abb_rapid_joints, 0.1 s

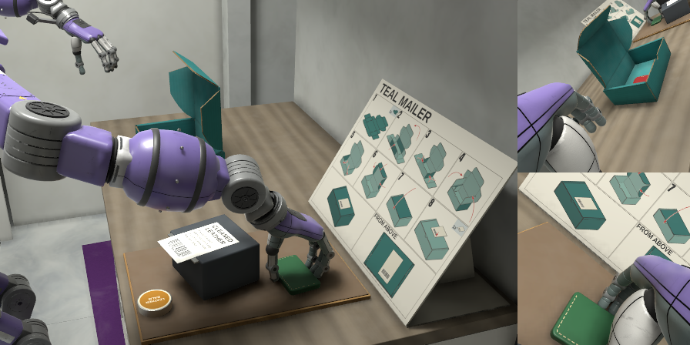R joints 90 81 -77 66 104 -35 -17, 513 -590 24, 1 0 -100, 100 -8 1, 54, tips 15 7 124, 21 76 125, 4 77 125, -12 75 122. L joints 62 98 -38 117 130 -44 -52, 426 299 163, 12 -17 -98, -56 80 -21, 79, tips 15 0 124, 21 -94 125, 4 -94 125, -12 -95 121. Torso joints 377. Base. Camera 30 -1315 633, 44 78 -44, 87 -49 0
T_ROB_R: MoveAbsJ [89.9,80.5,-77.3,66.3,103.5,-35.3,-17.5], vmax, fine, tool0;
T_ROB_R: g_MoveTo 54.4;
T_ROB_R: Set_thumb [15.1,6.7,124.2];
T_ROB_R: Set_index [20.9,75.7,125.3];
T_ROB_R: Set_middle [3.8,76.6,125.2];
T_ROB_R: Set_ring [-12.4,75.1,121.8];
T_ROB_L: MoveAbsJ [61.5,97.9,-37.6,116.7,130.0,-43.9,-51.6], vmax, fine, tool0;
T_ROB_L: g_MoveTo 79.1;
T_ROB_L: Set_thumb [15.3,0.3,124.4];
T_ROB_L: Set_index [21.3,-93.8,125.2];
T_ROB_L: Set_middle [4.1,-93.9,125.2];
T_ROB_L: Set_ring [-12.2,-94.5,121.4];
Set_torso [377.1];
Set_base [0.0,0.0,0.0];

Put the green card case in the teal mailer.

T_ROB_R: MoveAbsJ [89.7,80.4,-77.4,66.1,103.7,-35.1,-17.7], vmax, fine, tool0;
T_ROB_R: g_MoveTo 38.5;
T_ROB_R: Set_thumb [16.1,27.7,122.3];
T_ROB_R: Set_index [20.9,64.7,123.2];
T_ROB_R: Set_middle [4.1,71.5,124.1];
T_ROB_R: Set_ring [-12.3,73.1,121.0];
T_ROB_L: MoveAbsJ [61.5,97.7,-37.5,116.6,129.7,-44.0,-51.3], vmax, fine, tool0;
T_ROB_L: g_MoveTo 79.7;
T_ROB_L: Set_thumb [15.3,0.1,124.4];
T_ROB_L: Set_index [21.0,-94.0,125.8];
T_ROB_L: Set_middle [4.1,-93.0,124.9];
T_ROB_L: Set_ring [-12.2,-94.7,121.4];
Set_base [-0.1,0.0,0.0];
